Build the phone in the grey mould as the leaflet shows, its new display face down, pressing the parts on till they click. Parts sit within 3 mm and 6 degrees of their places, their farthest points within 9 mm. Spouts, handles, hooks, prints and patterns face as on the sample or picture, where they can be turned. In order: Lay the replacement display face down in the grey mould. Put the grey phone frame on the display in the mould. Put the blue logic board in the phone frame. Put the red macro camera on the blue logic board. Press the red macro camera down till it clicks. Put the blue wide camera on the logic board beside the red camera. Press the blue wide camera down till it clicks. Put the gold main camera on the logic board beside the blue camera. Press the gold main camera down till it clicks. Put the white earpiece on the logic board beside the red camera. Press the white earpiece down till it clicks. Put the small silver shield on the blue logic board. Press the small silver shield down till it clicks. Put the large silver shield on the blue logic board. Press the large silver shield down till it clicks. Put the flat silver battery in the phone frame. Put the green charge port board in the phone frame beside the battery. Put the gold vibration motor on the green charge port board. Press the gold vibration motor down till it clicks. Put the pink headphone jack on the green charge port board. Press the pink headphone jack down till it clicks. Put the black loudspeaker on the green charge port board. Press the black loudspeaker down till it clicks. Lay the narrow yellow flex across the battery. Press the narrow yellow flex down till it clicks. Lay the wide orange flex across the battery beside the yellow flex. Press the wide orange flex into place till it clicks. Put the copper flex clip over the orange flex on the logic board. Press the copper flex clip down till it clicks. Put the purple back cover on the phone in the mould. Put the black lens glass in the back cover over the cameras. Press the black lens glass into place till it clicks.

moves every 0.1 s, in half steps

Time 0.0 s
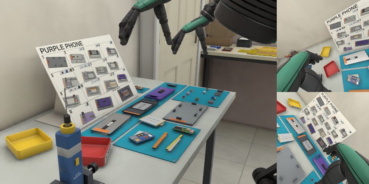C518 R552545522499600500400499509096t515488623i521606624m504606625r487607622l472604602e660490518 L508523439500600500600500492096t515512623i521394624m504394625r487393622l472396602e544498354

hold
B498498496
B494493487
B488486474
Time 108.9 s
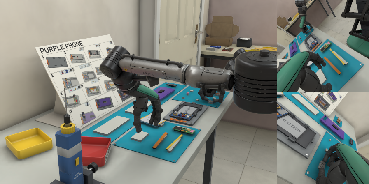C518 R578600528499600500412499547008t517530607i518564608m506543574r490540566l479539560e678556554 L508583435499600500434500425049t515485624i523421625m506421625r490460566l478461560e557532373

Ri500498500
Rt500499499i500498499m500500499r500500499l500500499
Rm500500497r500500497l500500498
Rt501502499i501496499l500500497
Rm500500497r500500497
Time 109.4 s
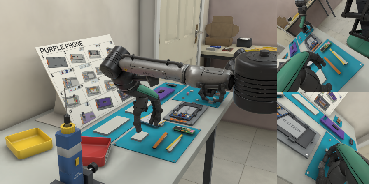C518 R578600528499600500412499547009t517529607i518562608m506543571r490540563l479539557e678556554 L508583435499600500434500425049t515485624i523421625m506421625r490460566l478461560e557532373

Ri500497499m500500497r500501498l500501498
Rt500502499r500501498
R498500499l500501498
R492488493
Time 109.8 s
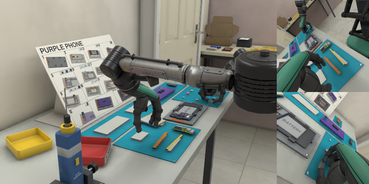C518 R578600528499600500412499547008t518530607i518562608m506543569r490541561l478540555e677556554 L508583435499600500434500425049t515485624i523421625m506421625r490460566l478461560e557532373

R482476484
R457468464500502500500
R436472444e411514477
R419478429500502500500
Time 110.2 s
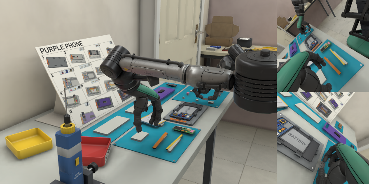C518 R568594520499600500412500548008t518530607i518562608m506543569r490541561l478540555e667558551 L508583435499600500434500425049t515485624i523421625m506421625r490460566l478461560e557532373

R414486425
R412494425500502500500
R414498425499504502500
R421502431501504503500
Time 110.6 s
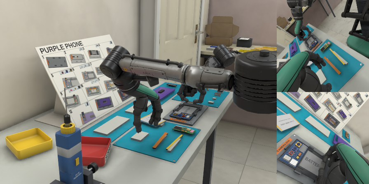C518 R551593505500600499413500550008t518530607i518562608m506543569r490541561l478540555e646561540 L508583435499600500434500425049t515485624i523421625m506421625r490460566l478461560e557532373

R430508441e429496445
R443512453e447494454
R457514464499502502500e461496463
R474516477
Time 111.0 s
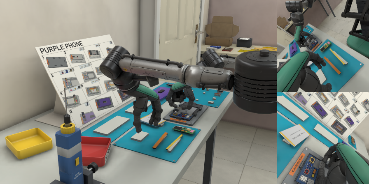C518 R540596496499600500414500551008t518530607i518562608m506543569r490541561l478540555e634560530 L508583435499600500434500425049t515485624i523421625m506421625r490460566l478461560e557532373

R485516487
R493510496
hold
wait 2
R502502501
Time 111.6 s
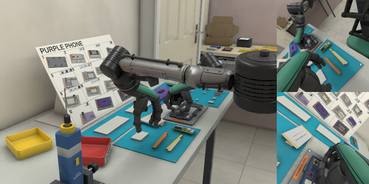C518 R538598495499600500414499551008t518530607i518562608m506543569r490541561l478540555e632560528 L508583435499600500434500425049t515485624i523421625m506421625r490460566l478461560e557532373

R502504501499500502500
R502504501499498502500
R502504501
hold
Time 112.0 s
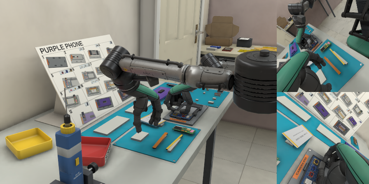C518 R538598495498600500414499550008t518530607i518562608m506543569r490541561l478540555e633561528 L508583435499600500434500425049t515485624i523421625m506421625r490460566l478461560e557532373

R500502500i501498499
Rt500501500i500499500
Rt500499500i500501500
Rt500498500
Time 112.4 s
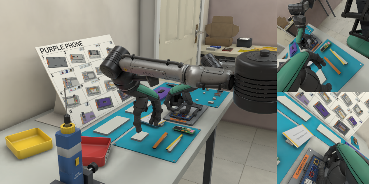C518 R538599495498600500414499550008t518530607i518563608m506543569r490541561l478540555e633561528 L508583435499600500434500425049t515485624i523421625m506421625r490460566l478461560e557532373

Rt500497500i500502500
Rt500498500i500503500m500500501r500500501l500500501
Rm500500503r500500502l500500502
hold
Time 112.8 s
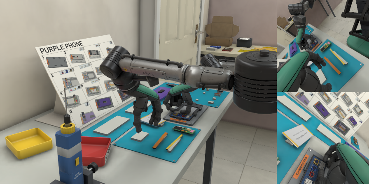C518 R538599495498600500414499550012t518527607i518565608m506543570r490541562l478540556e633561528 L508583435499600500434500425049t515485624i523421625m506421625r490460566l478461560e557532373

Rt500501500r500500502
Rm500500501l500500501
Rm500500501r500500502
Rm500500501l500500501
R500498500m500500502
R500494500r500499501l501500501
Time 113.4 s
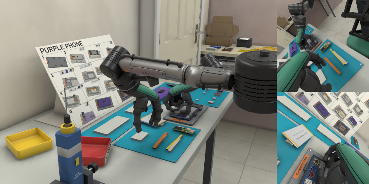C518 R538599495498600500414499550012t518528607i518566608m506543573r490541565l478540558e633561528 L508583435499600500434500425049t515485624i523421625m506421625r490460566l478461560e557532373

R500490500
R500490500
R495494503l500499501
R488496505504498501500
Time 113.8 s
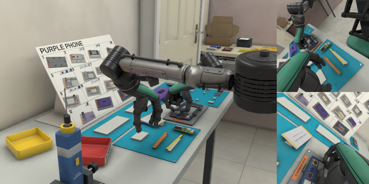C518 R538597495498600500414498550011t518528607i518566608m506543574r490540566l479539559e633561528 L508583435499600500434500425049t515485624i523421625m506421625r490460566l478461560e557532373

R483498507506496502500
R482500509508496502500
R487502509
R494502505
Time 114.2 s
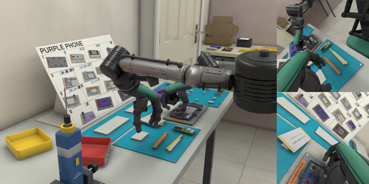C518 R535597497497600504413496548011t518528607i518566608m506543574r490540566l479539559e631560527 L508583435499600500434500425049t515485624i523421625m506421625r490460566l478461560e557532373

R499506502
R500508500
R500514500
R500520500
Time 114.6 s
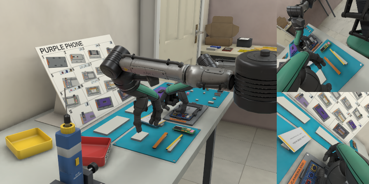C518 R534598497497600504413495548011t517528606i518566608m506543574r490540566l479539559e631560527 L508582435499600500434500425049t515485624i523421625m506421625r490460566l478461560e557532373

R502528501
R501534503500500500500t500499501
R499536504
hold
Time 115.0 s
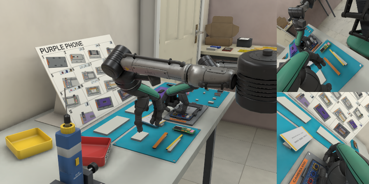C518 R535599496496600503412495548010t516530602i518566608m506543574r490540566l479539559e632561527 L509582435499600500434500425049t515485624i523421625m506421625r490460566l478461560e557532373

hold
Rt502497505
R498522506t503496506
R498504508t503496507
R498490506t503495507
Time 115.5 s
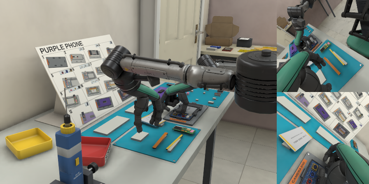C518 R534599497497600503412496548011t518529606i518566608m506543574r490540566l479539559e631561527 L508583435499600500434500425049t515485624i523421625m506421625r490460566l478461560e557532373

R501480503501500498500t502495507
R510476495499500497500
R521476488497500495500t500500501e500490508
R523484488497500495500t499503497
